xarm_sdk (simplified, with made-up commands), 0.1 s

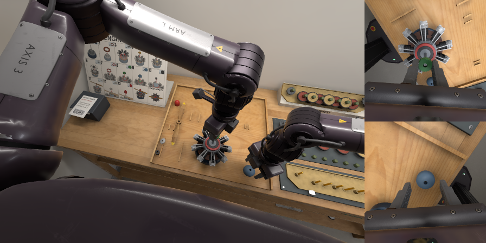R 346 -207 56, 0 0 -100, -86 -50 0, 57. L 390 -40 172, 0 0 -100, 87 -49 0, 26. Base. Head 13 58. Camera 123 14 649, 52 12 -85, 23 -97 0
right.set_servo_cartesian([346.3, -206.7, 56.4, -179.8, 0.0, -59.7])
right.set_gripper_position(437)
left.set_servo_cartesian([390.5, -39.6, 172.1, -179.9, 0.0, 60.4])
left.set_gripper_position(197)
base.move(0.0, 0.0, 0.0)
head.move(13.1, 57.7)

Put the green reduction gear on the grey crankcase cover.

right.set_servo_cartesian([346.4, -206.7, 56.4, -179.8, 0.0, -59.7])
left.set_servo_cartesian([390.4, -39.9, 166.5, -179.9, 0.0, 60.3])
left.set_gripper_position(96)
base.move(0.0, 0.1, 0.0)
